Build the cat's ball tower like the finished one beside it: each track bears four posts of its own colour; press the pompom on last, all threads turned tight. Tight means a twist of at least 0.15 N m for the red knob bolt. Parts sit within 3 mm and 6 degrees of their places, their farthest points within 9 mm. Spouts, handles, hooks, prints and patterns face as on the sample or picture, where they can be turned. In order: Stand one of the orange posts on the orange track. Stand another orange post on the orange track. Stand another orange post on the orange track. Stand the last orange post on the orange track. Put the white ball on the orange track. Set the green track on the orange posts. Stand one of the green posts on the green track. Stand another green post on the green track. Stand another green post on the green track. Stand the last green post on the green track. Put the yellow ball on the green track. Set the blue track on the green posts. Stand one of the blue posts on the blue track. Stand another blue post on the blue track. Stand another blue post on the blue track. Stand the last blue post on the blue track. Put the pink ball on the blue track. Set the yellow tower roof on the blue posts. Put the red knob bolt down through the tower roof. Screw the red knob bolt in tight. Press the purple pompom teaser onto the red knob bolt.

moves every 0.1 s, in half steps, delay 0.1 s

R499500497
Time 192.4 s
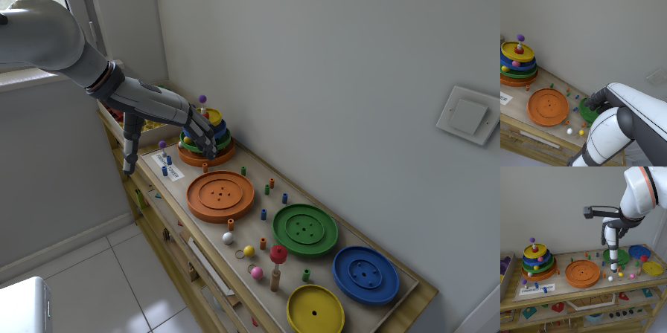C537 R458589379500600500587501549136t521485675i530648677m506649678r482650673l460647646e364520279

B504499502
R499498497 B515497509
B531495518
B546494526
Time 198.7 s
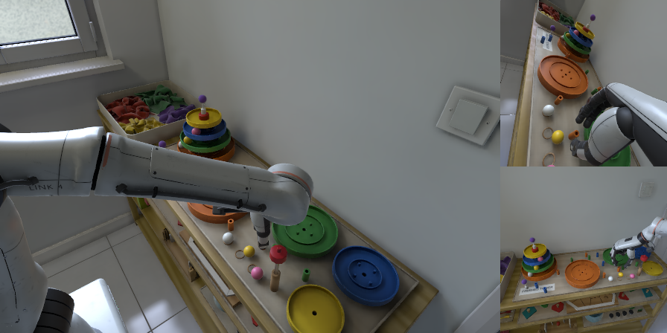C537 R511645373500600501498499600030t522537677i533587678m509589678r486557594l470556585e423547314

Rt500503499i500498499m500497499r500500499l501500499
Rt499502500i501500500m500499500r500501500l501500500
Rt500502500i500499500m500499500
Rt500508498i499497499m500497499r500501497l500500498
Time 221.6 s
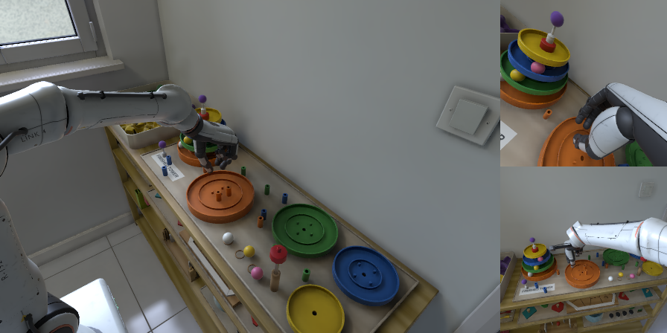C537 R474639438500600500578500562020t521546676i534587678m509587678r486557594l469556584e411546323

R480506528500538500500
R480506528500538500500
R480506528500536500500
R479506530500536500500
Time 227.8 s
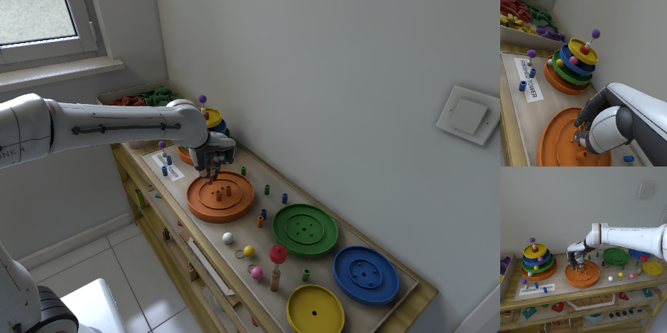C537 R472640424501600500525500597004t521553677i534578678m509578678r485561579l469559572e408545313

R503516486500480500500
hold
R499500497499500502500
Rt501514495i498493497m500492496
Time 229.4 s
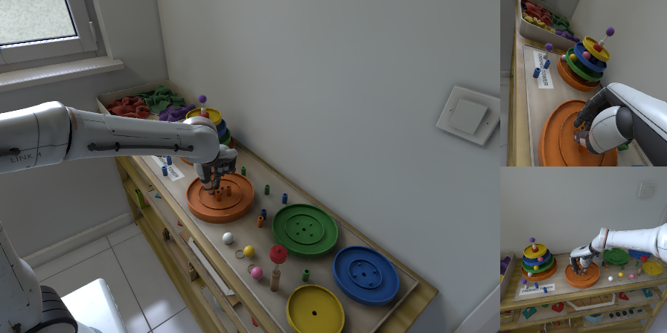C537 R473648422500600501514499599003t521553677i534577678m508578678r485561579l469559572e411545316

R497508496t501511497i499495499m500494498
R497504496t500503499i500499499m500499499
R497502496t500499500i500501500m500501500
R498494499t500498500
R499474497t500498500i500501500m500501500
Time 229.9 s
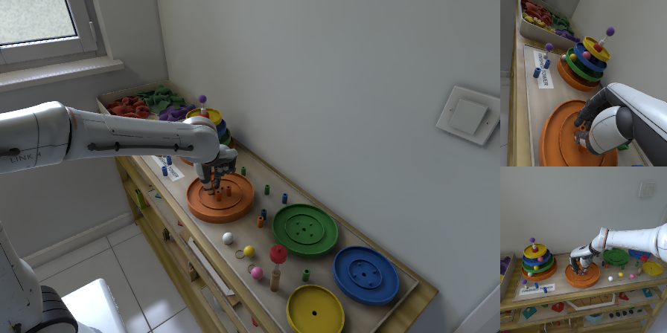C537 R473647422500600500514500599007t521551677i534579678m508580678r485561579l469559572e411545315

R503454495500496500500t500498500i500502500m500502500
R516448483500486500500t500494500i500508499m500507499r500499502l500499502
R530458473500474500500t500496500i500507500r501495505l500500505
R542476468499466502500r500497508l501499505
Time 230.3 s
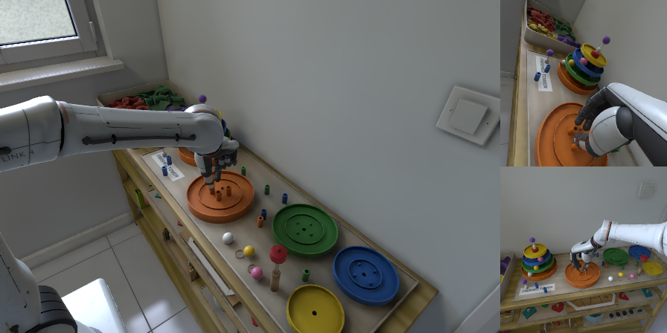C537 R475639420501600500507499600017t521547677i534584677m508585677r485560581l468559574e410545314

R547492464499464502500r500499505l502496506
R549504460497462501500m501500501r500500503l501497505
R549508460498462499500i499500500r500500503l501498504
R548508462500462500500r500500503
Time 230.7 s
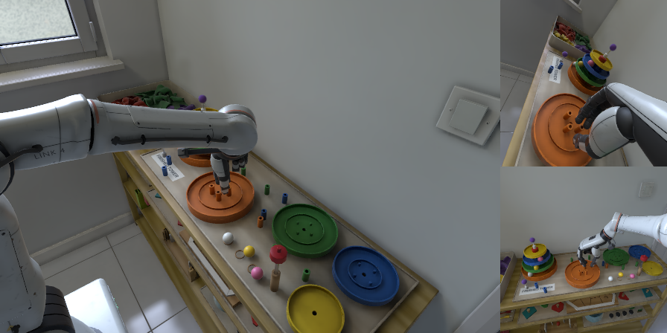C537 R486638411501600501476500597020t521546677i534587678m509587678r486557589l469555582e419546320

R548510462499462502500r500500503l501500503
R548510462497462501500r500500503
R548512462497462501500r500500503
R548510462497464501500
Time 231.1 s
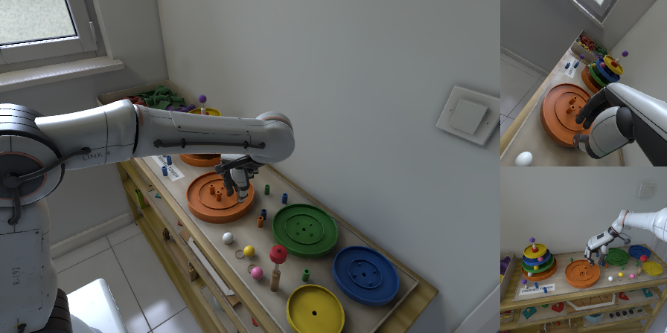C537 R496640404501600501449499586020t521546677i533587678m509587678r486557593l470555585e431550325

R548512462497464501500
R545512463497462501500
R544514465497462501500
R540516467497468501500
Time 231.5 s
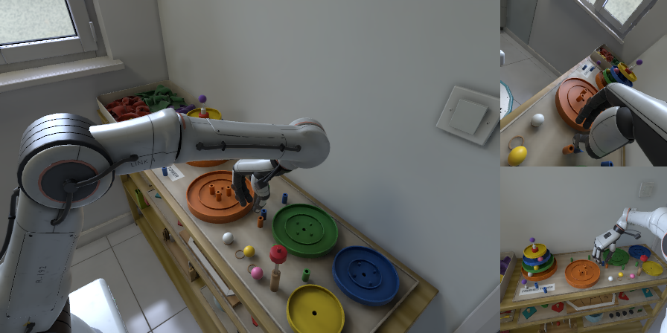C537 R506642396500600501427499569020t521546677i533587678m509587678r486557593l470555585e444556330

R532518474497474501500
R517514484498484499500
R506506494
hold
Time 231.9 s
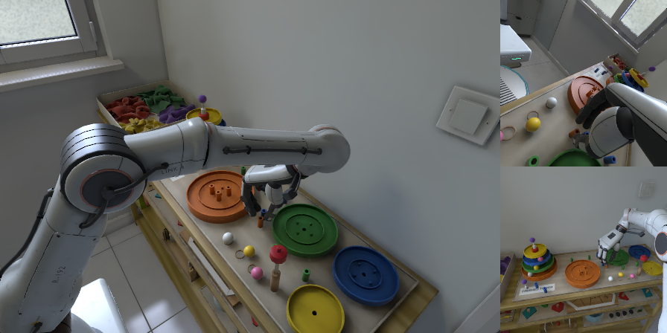C537 R511645392500600501419500559020t521546677i533587678m509587678r486557594l470555585e450560331

hold
R498506499
R498514499
R498522499
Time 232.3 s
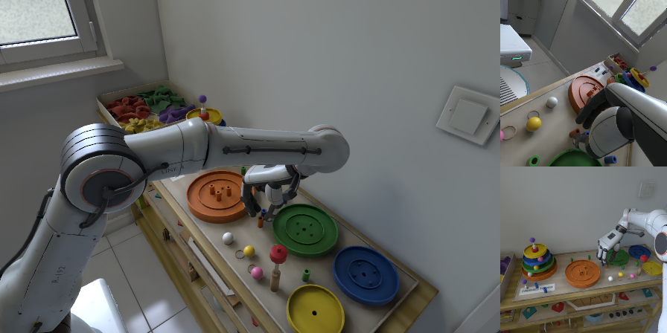C537 R511646392500600500419500559020t521546677i533587678m509587678r486557594l470555585e450560332

R498524499
R499524497
R499516497
R499508497
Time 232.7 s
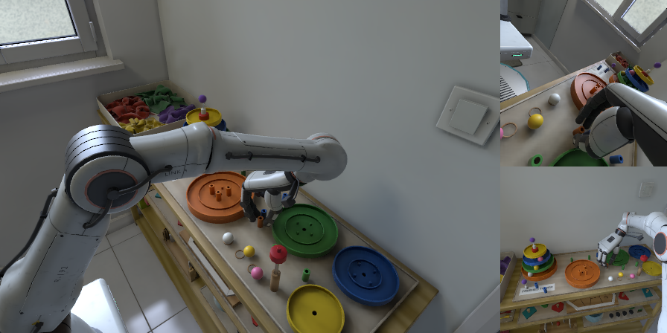C537 R511651392500600500419500559020t521546677i533587678m509587678r486557594l470555585e451561332

hold
R500498500
hold
Rt500504500i500498500m500496500
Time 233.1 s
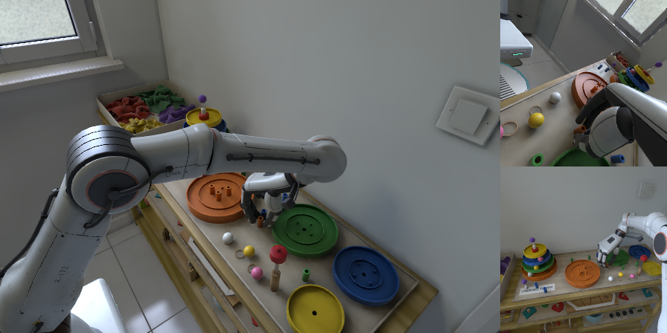C537 R511652392500600500419500559020t521546677i533587678m509587678r486557594l470555585e451561332

Rt500506500i500495500m500494500
Rt500506500m500494500
Rt500505500i500495500m500494500
Rt500505500i500495500m500494499
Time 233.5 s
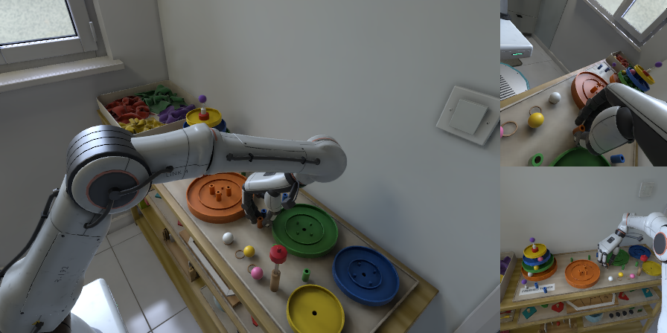C537 R511652392500600500419500559009t521551677i533582678m509581679r486557594l470555585e451561332

Rt500500499i500495500m500499499
Rt501506498i500498499m499497498
Rt501513496i499497498m499494497r500501497l500501497
Rt502515496i499496498m499493498r500500496l501500496
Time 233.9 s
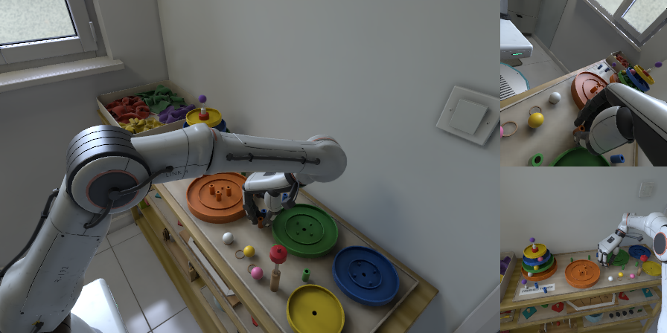C537 R511652392500600500419500559006t521553677i534580678m509579678r486557593l470556584e451561332

Rt501513496m500494497r500500496l501501496
Ri499494498m500493497r500500496l501501496
Rr500500496l501501496
Rr500501496l500501497
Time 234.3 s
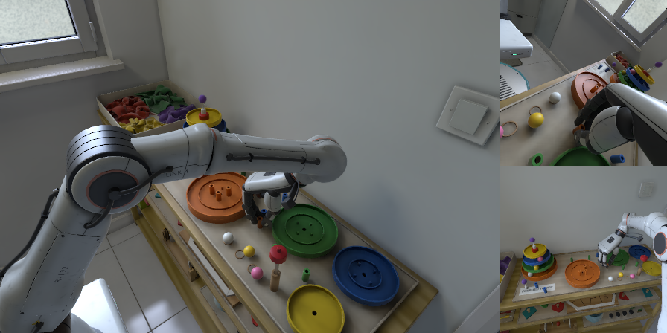C537 R511652392500600500419500559005t522554677i534581678m509579678r486557587l470557578e451561332

R498494499r500501496l500501497
R496476498
R495456502500502500500r499501496l500501497
R486448513500514500500
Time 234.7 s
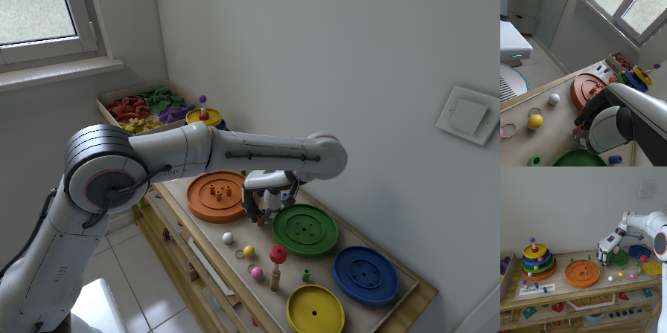C537 R510647393500600500420500560005t522554677i534581678m509579678r486558582l470558575e450560332

R477452526500526500500
R469460533500532500500t500513496i498493498r500502498l500501499
R464470537500536500500t500515495i498492497m499492496l500501499
R459478542502536501500t501517494i498491497m499491496r500502499
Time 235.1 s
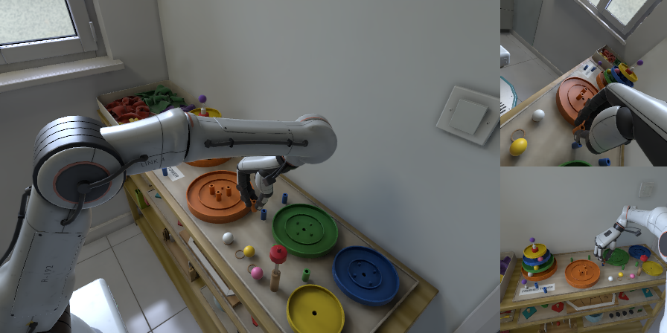C537 R505639398500600499432501574004t522554677i534580678m509579678r486560580l469559573e444556330

R459480542503536499500
R459482542503536499500
R459482544503538499500
R461484543503536499500
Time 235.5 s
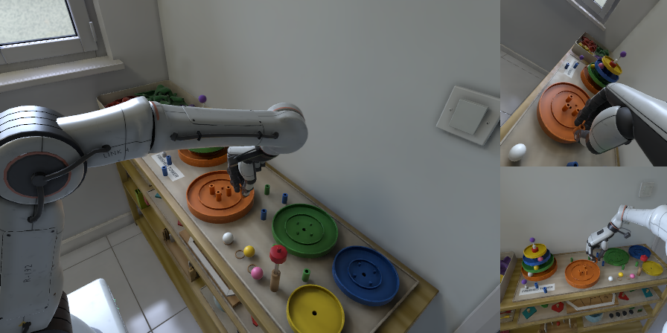C537 R496635409499600499458501591004t521554676i534580678m508579678r486561579l469560573e430550326

R461484543503536499500
R459486542503536499500
R459488542503536499500
R459492544504536497500
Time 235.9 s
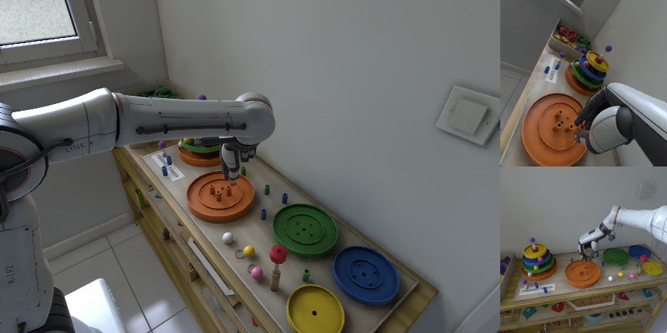C537 R488633419499600499484501599004t521554676i534580678m508579678r486561579l469560573e421547322

R461502543504536497500
R466520534501534498500
R475538525501532498500
R485546515503520499500
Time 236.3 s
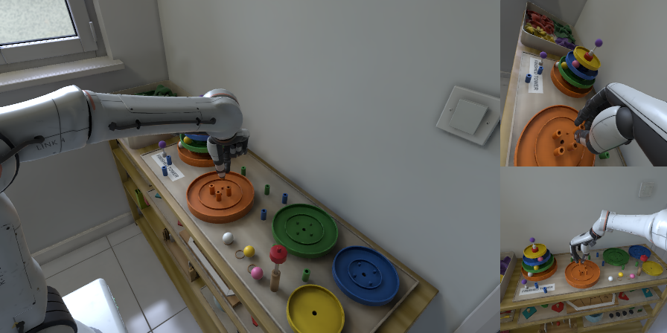C537 R481637427500600499510501599004t521554676i534580678m508579678r486561579l469560573e415546320

R495544504
R499530497t500513496i498492497m500493497
R499510497501500498500t500511496m500494497
hold
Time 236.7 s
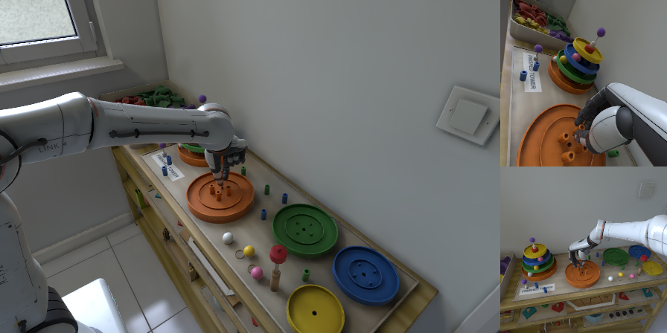C537 R480643428500600500513500599004t521554676i534580678m509579678r486561579l469560573e416546321

Ri498494498m500494498
Rm500495498
R504504497
R505510498
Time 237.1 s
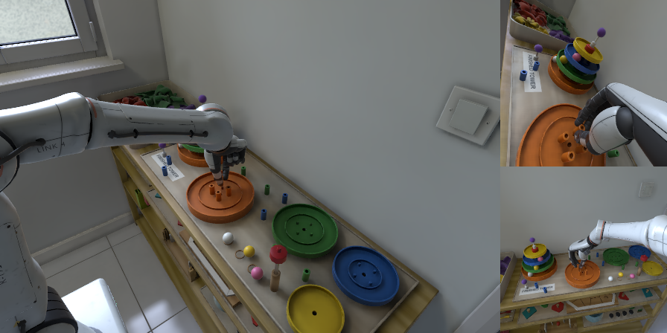C537 R480643428500600500513500599005t521553676i533580678m509579678r486561579l469560573e415546321

R504514497
R501514498
R499514497
R499516497
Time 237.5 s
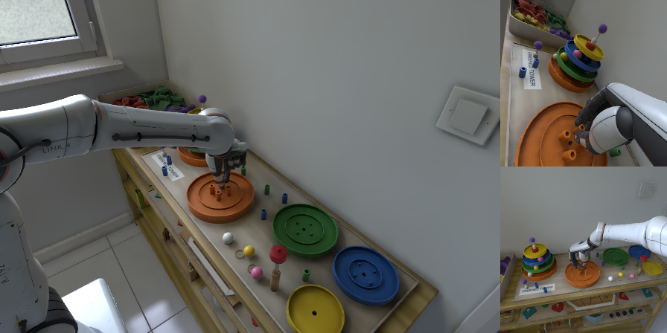C537 R481646428500600500513500599005t521553676i533580678m509579678r486561579l469560573e416546322

R497516496t500513496i499492497m500494497
R497516496t500515495m500493497
R499514497t500517495i498491497
hold
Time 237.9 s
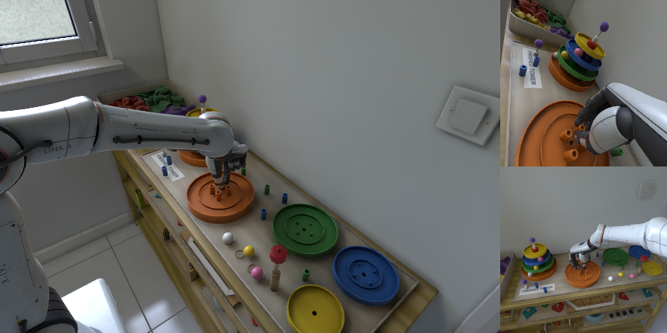C537 R481648428501600501513499599004t521553676i534579678m509578678r486561579l469560573e417546322

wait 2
R499508497t501513496i499494498m500495498
R498504499t500504499i500498499m500498499
R498502499t500499500i500501500m500501500
R496494500t500499500m500501500
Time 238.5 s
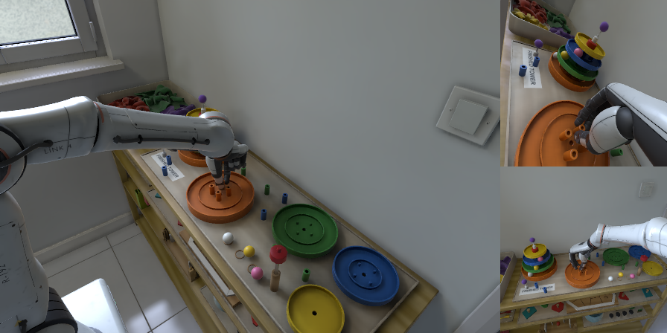C537 R481648428501600500513500599006t521552677i534580678m509579678r486561579l469560573e417546322

R496476500t500499500i500502500m500502500
R498456495t500498500i500502500m500502500
R503446470t500495499i500506500m500506499r500499502l500499502
R509448441t500490500i500511501m500512500r500496504l500500504
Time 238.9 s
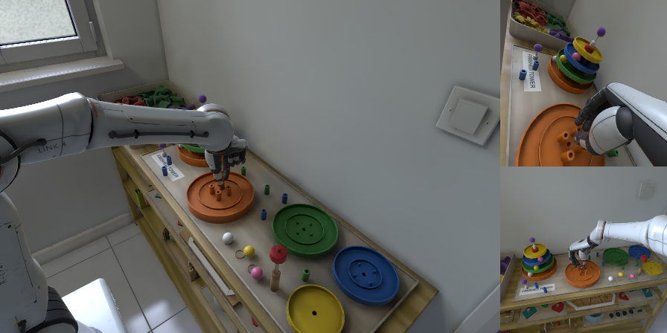C537 R481640426501600500513500599013t521549677i533584678m509583678r486560580l469559573e414546319

R512468418t501489500i500511500m500512500r500498508l500498505
R513488405499498502500r500499506l501497508
R514502398r500500504
R515508395r500500503l501498504
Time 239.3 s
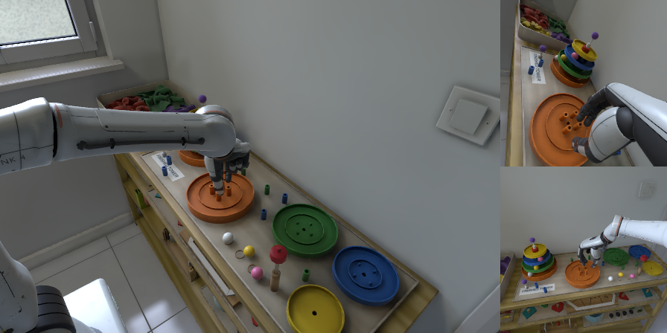C537 R483636407500600501512499599035t521538677i533594678m509595678r486558588l469556582e406545310

R516510395497498501500r500500503l501500502
R514512398r500500503l501500502
R513520407r500500503
R511532420r500500503
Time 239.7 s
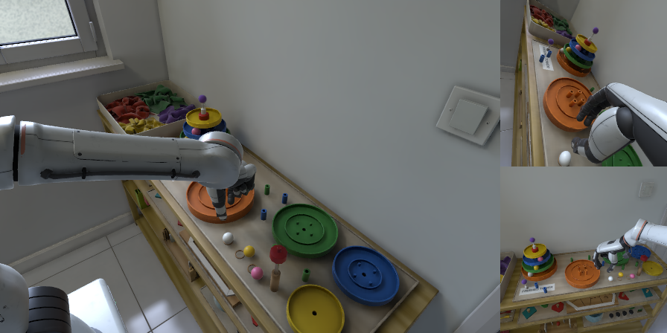C537 R486639386500600502512498599035t521538677i533595678m509595678r486557592l470556584e399545306

R507542449
R503542477
R502526492
R501510498498498499500
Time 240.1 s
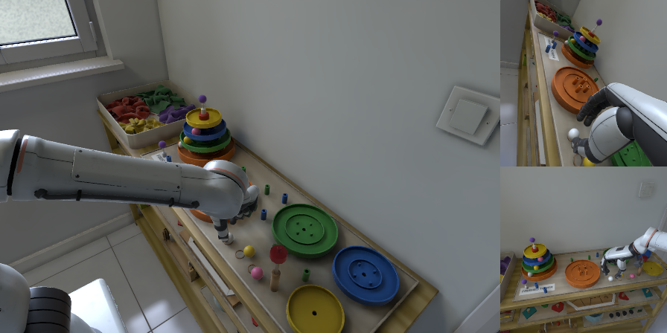C537 R487646379500600501512499599035t521538677i533595678m509595678r486557594l470556584e400545307

hold
hold
hold
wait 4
R500516500
